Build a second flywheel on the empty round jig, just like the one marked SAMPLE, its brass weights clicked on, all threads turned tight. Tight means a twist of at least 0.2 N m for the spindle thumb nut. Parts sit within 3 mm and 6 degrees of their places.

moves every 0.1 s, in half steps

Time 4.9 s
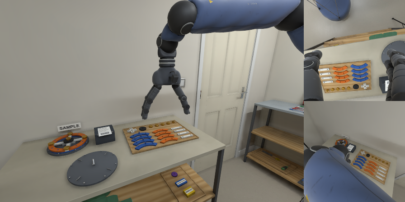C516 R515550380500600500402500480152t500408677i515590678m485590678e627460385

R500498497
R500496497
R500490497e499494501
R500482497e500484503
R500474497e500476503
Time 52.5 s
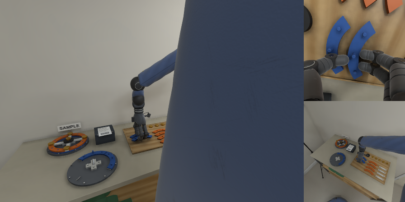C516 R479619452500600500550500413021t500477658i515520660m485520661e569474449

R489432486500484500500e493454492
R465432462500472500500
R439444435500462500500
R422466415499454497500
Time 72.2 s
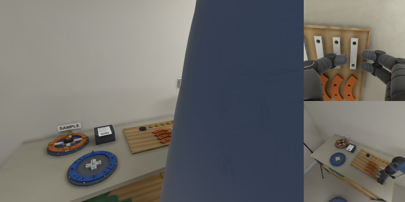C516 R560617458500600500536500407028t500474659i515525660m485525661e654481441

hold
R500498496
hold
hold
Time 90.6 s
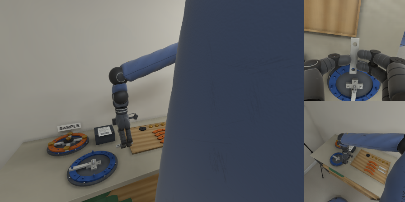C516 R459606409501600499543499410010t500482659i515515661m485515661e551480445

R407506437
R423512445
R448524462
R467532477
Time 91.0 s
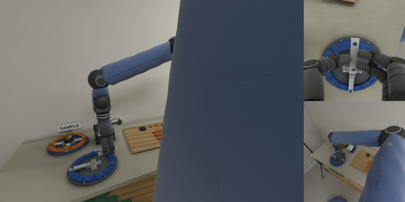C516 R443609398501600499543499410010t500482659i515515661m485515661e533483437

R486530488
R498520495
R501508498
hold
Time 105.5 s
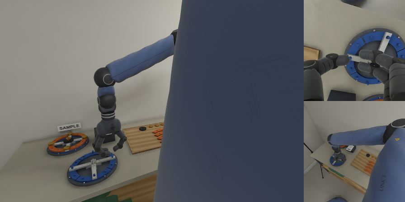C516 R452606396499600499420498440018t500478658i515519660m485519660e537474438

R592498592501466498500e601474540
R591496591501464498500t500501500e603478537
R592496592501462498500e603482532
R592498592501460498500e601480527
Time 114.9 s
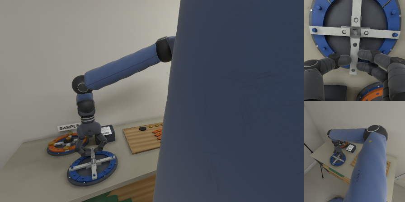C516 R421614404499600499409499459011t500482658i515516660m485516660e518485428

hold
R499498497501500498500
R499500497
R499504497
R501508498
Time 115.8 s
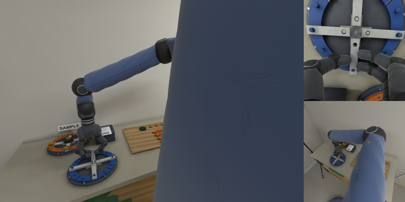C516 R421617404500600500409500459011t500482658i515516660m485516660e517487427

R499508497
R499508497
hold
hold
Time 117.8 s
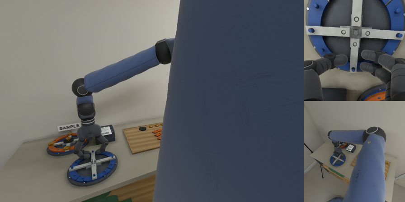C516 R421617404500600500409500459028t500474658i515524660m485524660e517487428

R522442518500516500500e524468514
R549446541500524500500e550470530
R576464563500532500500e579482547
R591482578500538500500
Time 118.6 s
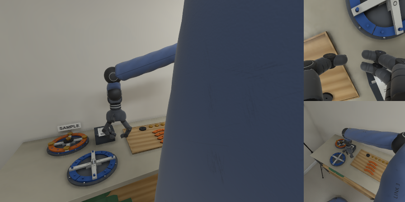C516 R452606430500600500400500510029t500473659i515525660m485525660e552482445

R592496579501552498500e586482526
R594496579501554498500e587476522
R595500578500554500500e593498520
R596496580500552500500e598506519
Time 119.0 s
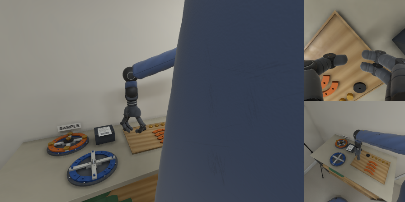C516 R473606447500600500412500548029t500473659i515525660m485525660e573479450

R595496582501552498500e589512514
R594498579501550498500e587516510
R592498579501548498500e586514508
R593500577501544498500e583512504
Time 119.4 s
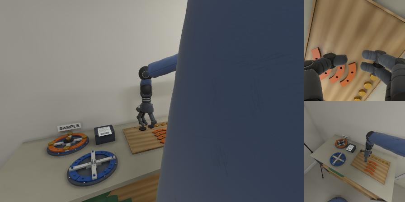C516 R493606465500600500436500577029t500473659i515525660m485525660e593481452

R590504575500540500500e578512501
R578514567500534500500e561516500
R564522555503526499500
R540536532503518499500
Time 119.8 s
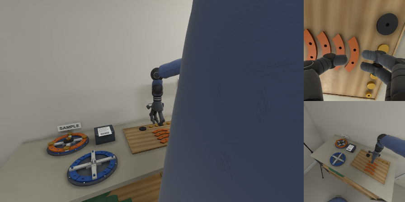C516 R511609480500600499458501591029t500473659i515525660m485525660e607484452

R518540514501512498500
R504534500501506498500
R501522498
hold
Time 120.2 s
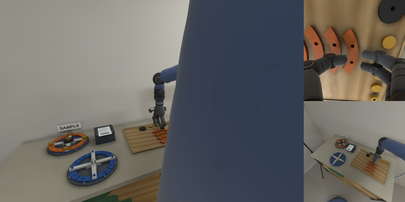C516 R513617482500600499463501593029t500473659i515525660m485525660e608488452

R500498496
hold
hold
hold
hold
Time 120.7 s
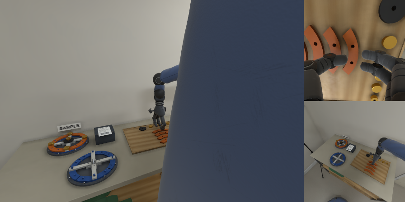C516 R513617482500600500463500593029t500473659i515525660m485525660e608489452

R498496499
hold
hold
hold
R500504496
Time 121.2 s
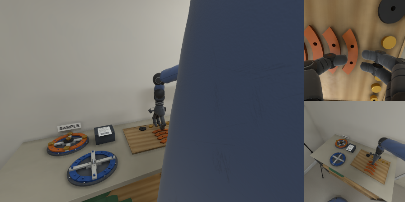C516 R513617482500600500463500593029t500473659i515525660m485525660e608489452

R500512496
R500518496
R499516497e490510502
R501512498
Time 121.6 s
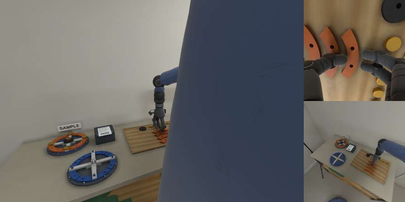C516 R513621482500600500463501593029t500473659i515525660m485525660e607490452

R501506498
R500502496
hold
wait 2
R498498499t500505500i500495500m500495500
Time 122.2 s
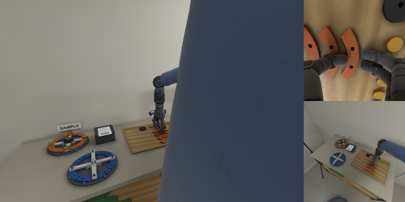C516 R513622482500600499463501593028t500474658i515525660m485525660e607491452

R497500501502502501500
R498500504t500505500i500495500
R498498504i500495500m500495500
Rt500497500i500500501
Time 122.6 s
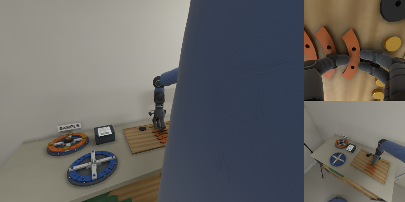C516 R513622483500600500464500593019t500478659i515519660m485519660e606491452

Rt500500499i500499500m500499500
Rt500503498i500498499m500499499
Rt500503499m500501500
Rt500504499i500497499m500499500
Rm500498500
Rt500504499i500496499m500497499
Rt500505498
R499496497i500496498m500496498
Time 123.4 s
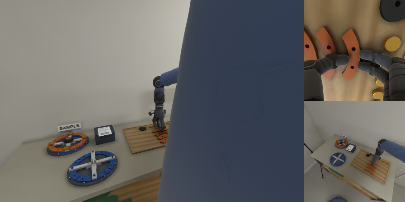C516 R513622483500600500464500593018t500478658i515519660m485519660e606491452

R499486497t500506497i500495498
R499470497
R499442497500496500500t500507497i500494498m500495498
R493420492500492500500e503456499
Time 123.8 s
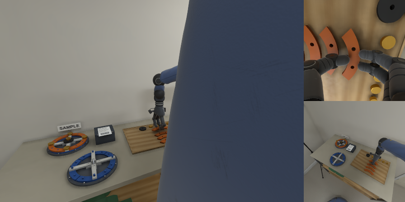C516 R513616483500600500463500593018t500478659i515519660m485519660e608488452

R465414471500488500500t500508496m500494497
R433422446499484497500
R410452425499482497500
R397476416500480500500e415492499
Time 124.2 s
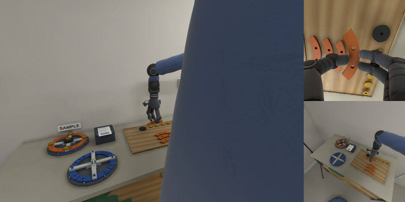C516 R501601474500600500453500588014t500480658i515517660m485517659e600480452

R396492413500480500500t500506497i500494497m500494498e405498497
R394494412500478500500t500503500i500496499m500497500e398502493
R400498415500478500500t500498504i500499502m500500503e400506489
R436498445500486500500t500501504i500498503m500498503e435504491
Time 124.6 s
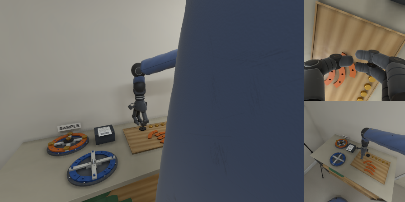C516 R478601456500600501439500579003t500486656i515511658m485512658e579479451

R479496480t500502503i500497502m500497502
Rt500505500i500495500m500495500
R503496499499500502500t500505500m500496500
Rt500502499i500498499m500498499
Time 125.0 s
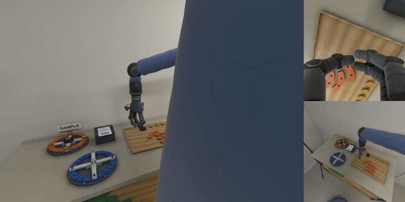C516 R476601454500600500438500578000t500490659i515507660m485508660e577479451

Rt500503497i500497498m500497498
R503492499t500500498i500500499m500500499
R510486503t500491501i500509500m500509500
R528484516500494500500t500484502i500514501m500517501
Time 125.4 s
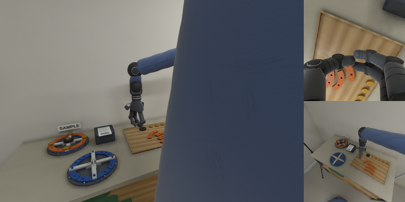C516 R476600454500600500438500578000t500489657i515508659m485509659e578478451

R550488530499486497500t500484502i500517501m500516501
R571498545496474495500e549492505
R585512554492464494500t500496500e547494504
R572536548493460492500
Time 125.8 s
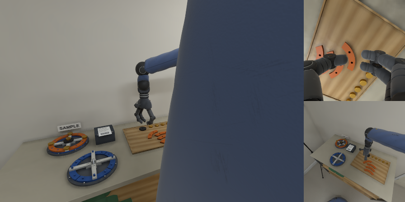C516 R491600463503600498424504565028t500473659i515524660m485524660e588476452

R545558530495464493500
R520566510498474495500
R506560501499484497500
R501542498501490498500e482526500
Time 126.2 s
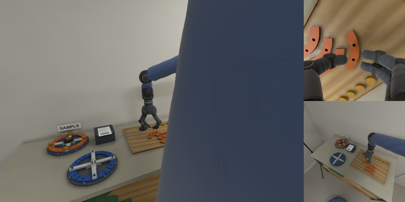C516 R497613468507600495413508548029t500473659i515525660m485525660e587482452

R502524496e485512499
R500510496
hold
R499498497
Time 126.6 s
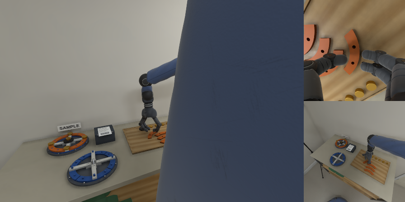C516 R497617468508600496412509547029t500473659i515525660m485525660e586483452

hold
hold
R501502498
R501510498
R501518498
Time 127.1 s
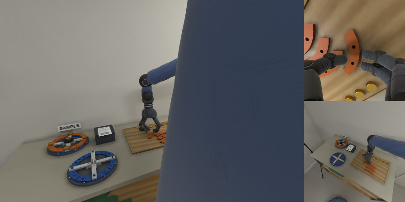C516 R498618468508600496412509547029t500473659i515525660m485525660e586484452

R501520498500502500500
R501516498
R499508497
R499502497
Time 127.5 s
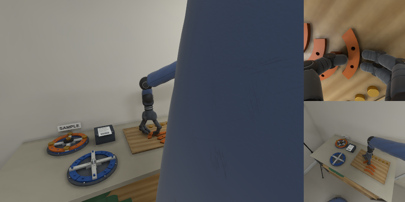C516 R498622468508600496413509548029t500473659i515525660m485525660e585487452

hold
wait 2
Rt500503500i500499500m500498500
Rt500506500i500495500m500495500
hold
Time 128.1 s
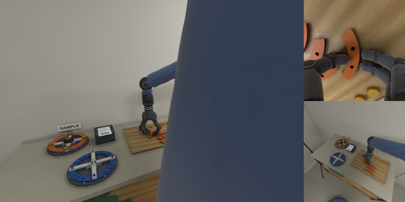C516 R498622468508600496413509548022t500477659i515523660m485522660e585487452

Rt500504500i500495500m500495500
Rt500503500i500495500m500495500
Rt500498500i500499500m500499500
Rt500501498i500498499m500498499
Rt500505496i500497497m500496497
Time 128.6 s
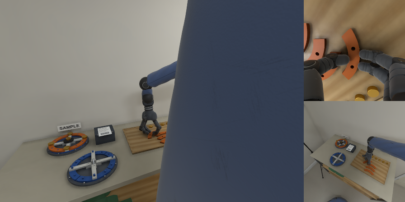C516 R498622468508600496413509548019t500478659i515519660m485519660e585487452

Rt500507496i500496497m500496497
Ri500496498
Rt500507496i500494498m500494498
hold
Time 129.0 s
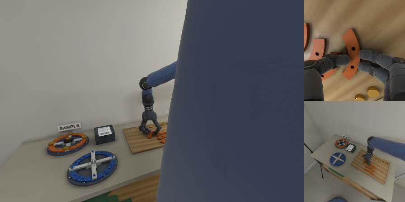C516 R498622468507600496413509548018t500478658i515519659m485519660e585487452

hold
R499486497
R499470497
R499446497
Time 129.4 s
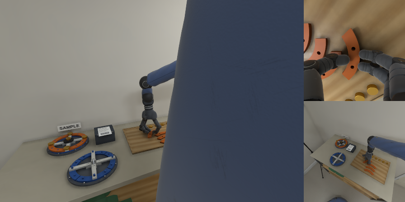C516 R498620468507600496412508548018t500478659i515519660m485519660e586485452

R495426493e501462498
R471414474498498499500e482452495
R441420452498496499500e449446490
R416448435e414450483
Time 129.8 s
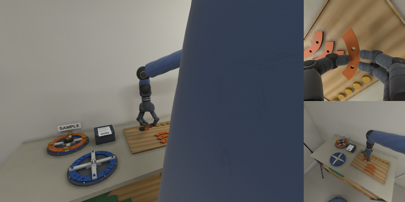C516 R492604463507600495412508546018t500478659i515519660m485519660e583475451

R402472423501496498500e400472480
R398490419e400502480
R398494419500498500500e405512479
R400496420499496502500e407510475
